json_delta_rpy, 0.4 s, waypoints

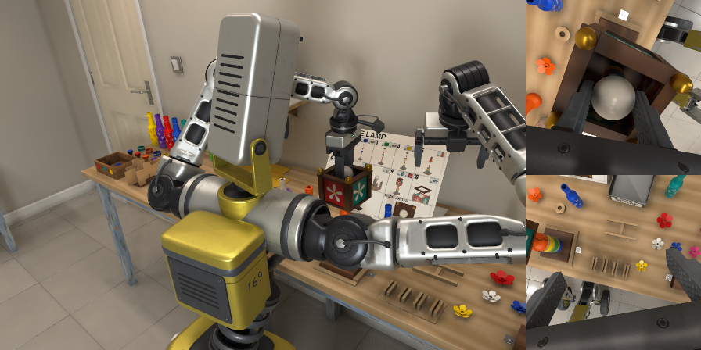R 345 -319 396, 41 11 -91, 28 -96 0, 110. L 388 -64 303, 0 0 -100, -100 3 0, 43. Base. Camera -498 -443 770, 73 53 -43, 55 -83 -10

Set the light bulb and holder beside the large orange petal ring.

{"right": {"position": {"x": 0.0, "y": 0.2, "z": 0.4}}, "left": {"position": {"x": 8.8, "y": 8.5, "z": 96.1}, "rotation": {"roll": 0.0, "pitch": -0.1, "yaw": -4.0}, "grip": 0.35}, "base": {"forward": -0.2, "left": 0.0, "turn_left": 0.0}}
